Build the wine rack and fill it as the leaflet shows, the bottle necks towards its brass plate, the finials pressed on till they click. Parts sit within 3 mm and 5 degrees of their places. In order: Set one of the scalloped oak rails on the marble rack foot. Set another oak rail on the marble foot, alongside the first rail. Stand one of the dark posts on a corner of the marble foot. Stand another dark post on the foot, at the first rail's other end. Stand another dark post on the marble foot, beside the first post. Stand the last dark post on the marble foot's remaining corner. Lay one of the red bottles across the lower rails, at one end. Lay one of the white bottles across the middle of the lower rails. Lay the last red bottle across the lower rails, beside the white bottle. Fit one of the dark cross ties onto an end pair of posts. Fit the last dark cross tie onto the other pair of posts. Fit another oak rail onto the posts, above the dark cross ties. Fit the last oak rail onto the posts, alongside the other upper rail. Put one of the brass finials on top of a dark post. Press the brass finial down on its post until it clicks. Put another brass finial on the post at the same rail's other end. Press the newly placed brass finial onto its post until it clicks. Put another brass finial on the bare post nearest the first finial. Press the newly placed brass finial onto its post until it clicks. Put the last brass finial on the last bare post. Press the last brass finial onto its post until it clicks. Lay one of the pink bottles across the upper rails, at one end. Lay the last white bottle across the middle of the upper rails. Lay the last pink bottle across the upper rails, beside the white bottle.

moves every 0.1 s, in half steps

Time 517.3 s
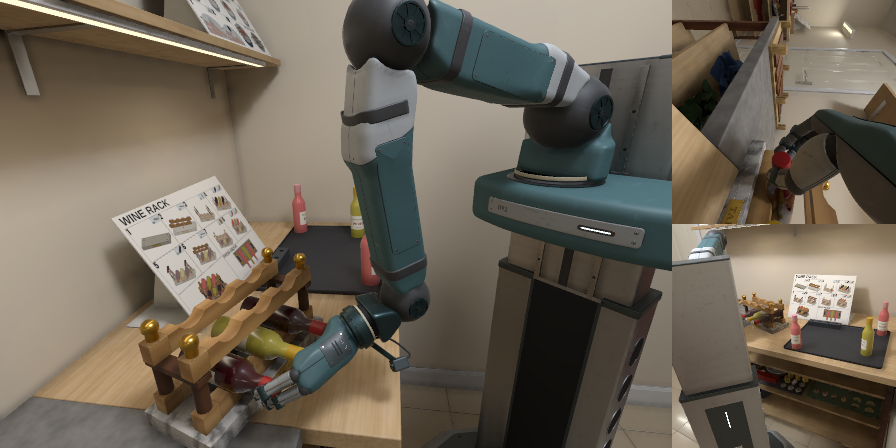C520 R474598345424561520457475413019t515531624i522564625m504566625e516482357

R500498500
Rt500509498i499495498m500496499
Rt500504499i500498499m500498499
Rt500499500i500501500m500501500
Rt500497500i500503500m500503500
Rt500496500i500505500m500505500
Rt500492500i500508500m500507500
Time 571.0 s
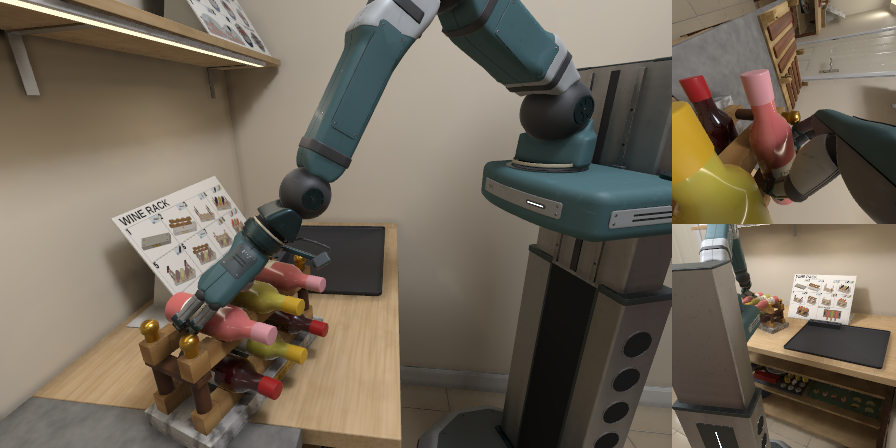C520 R449573358443576531456503410043t514518624i522576625m505577625e538459388

Rt502525494i499483497m500491498
hold
Rt501516497i499490498m500495499
Rt500503500i500498500m500499500
Rt500498500i500502500m500502500
Rt500496500i500503500m500504500
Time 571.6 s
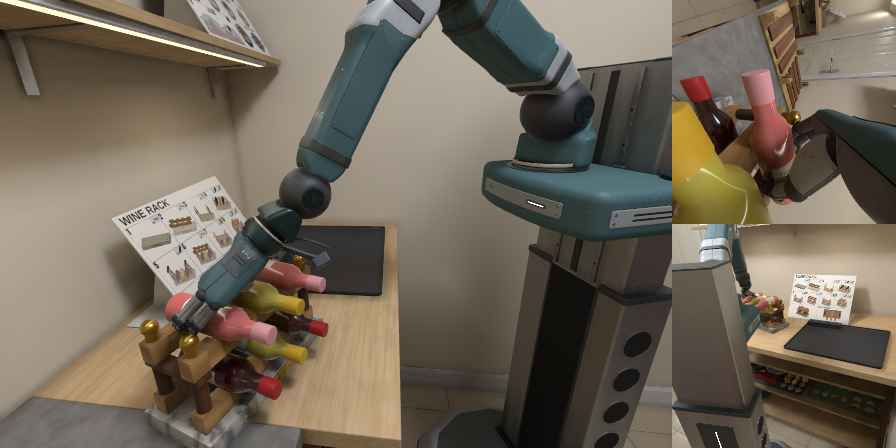C520 R449573357443576531456503410047t515516624i522578626m505579625e538459388

Rt500496500i500504500m500504500
hold
Rm501500500
Rt500499500m500499500
Ri499500500
Rm499500500
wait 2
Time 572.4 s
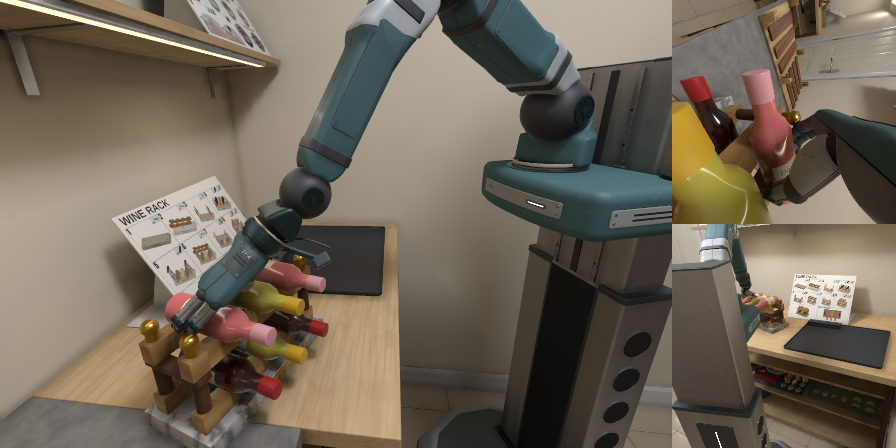C520 R449573358443576531456503410053t514513624i521581626m504581625e538459388

R500474500t501500500
R500446500
R501422502499502498500
R502416509498504493500
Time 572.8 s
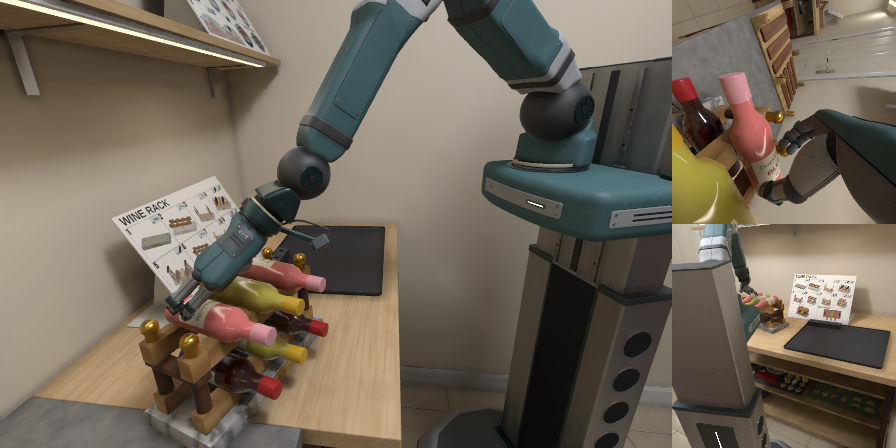C520 R449563358443576531455503411054t515513624i521581626m504581625e542453390

R504428517498510483500
R508446527496516476500
R508464533495520472500
R508474533495522470500
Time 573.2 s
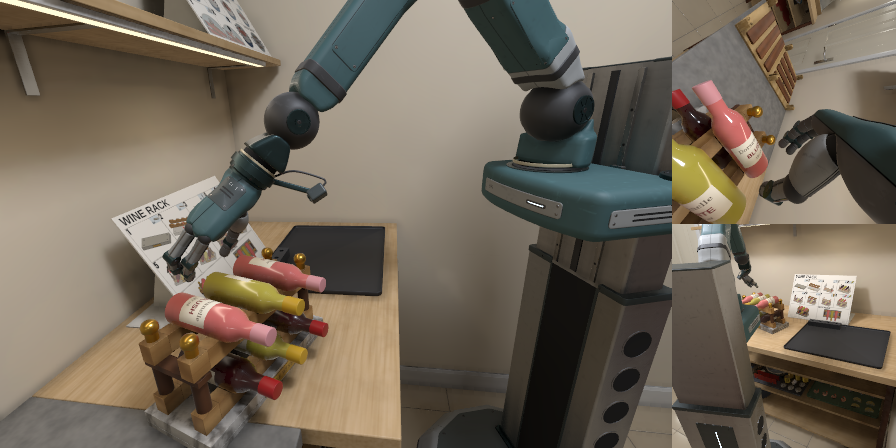C520 R451551362459585534447508415054t515513624i521581626m504581625e548445394

R508478533495522472500
R508480533495524472500
R508482533497524472500
R507482531497522472500
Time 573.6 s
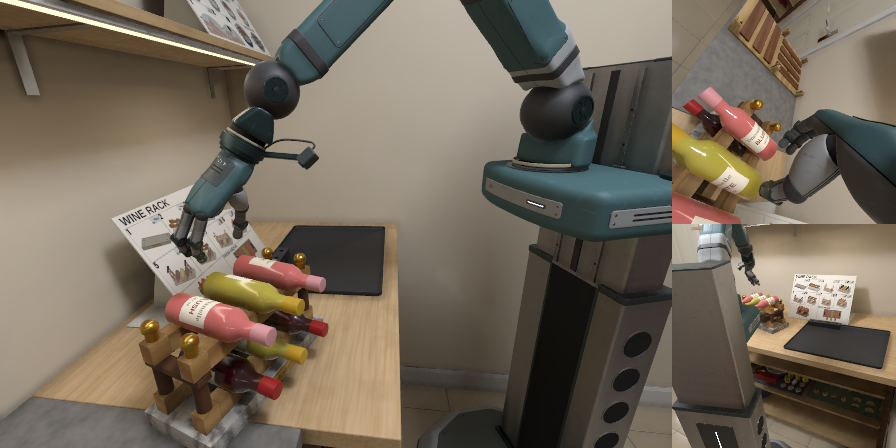C520 R454547369483592536436517425054t515513624i521581626m504581625e548444397

R505484528498522475500
R506486526499518481500
R504492516499510489500
R500496506499504496500
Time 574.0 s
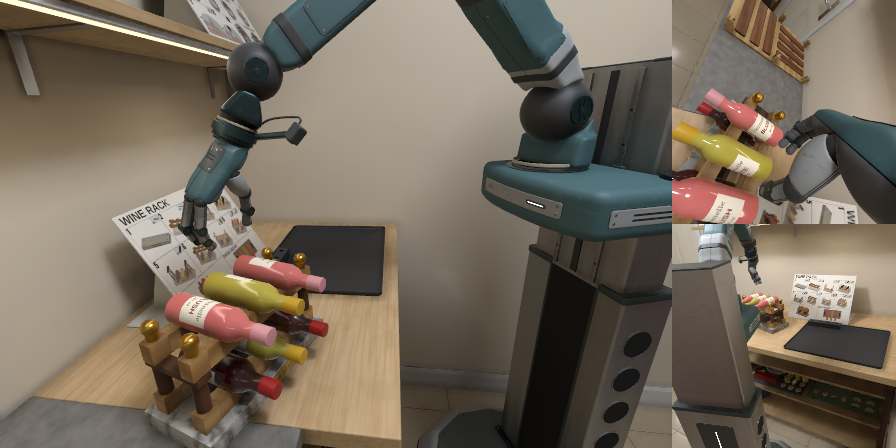C520 R456545374500593535430526433054t515513624i521581626m504581625e547444398

hold
hold
hold
R500500502500500500500
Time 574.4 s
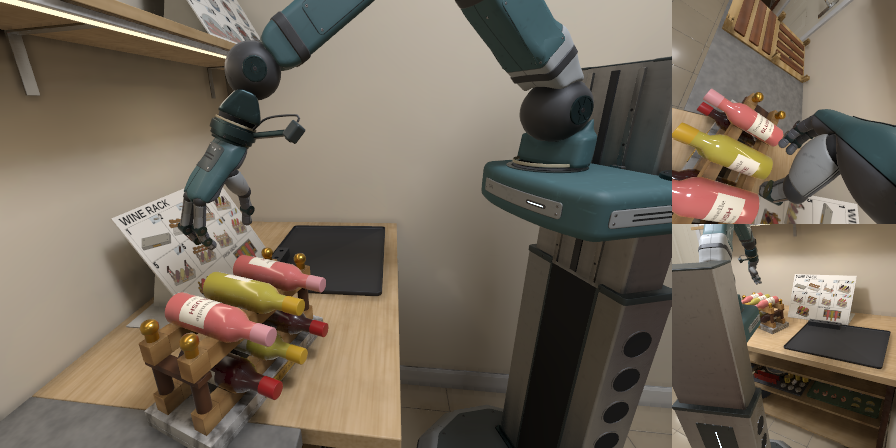C520 R456545374501593535430526433054t515513624i521581626m504581625e547445398

hold
hold
hold
hold
